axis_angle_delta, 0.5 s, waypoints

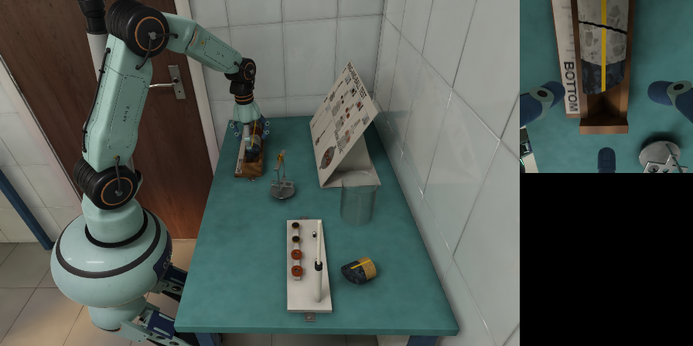R 293 342 929, 2 0 -100, 87 -50 2, 81, tips 0 -48 146, 42 24 146, -41 24 146. Base. Camera 440 -637 1545, -10 79 -61, 99 6 -9

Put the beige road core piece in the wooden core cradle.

position: 3.5 -14.2 8.3; rotation: -0.01 -0.99 -0.13 6.6; gripper: 8.0; thumb: 0.0 0.0 0.0; index: 0.0 0.0 0.0; middle: 0.0 0.0 0.0
base: 0.0 0.0 0.0
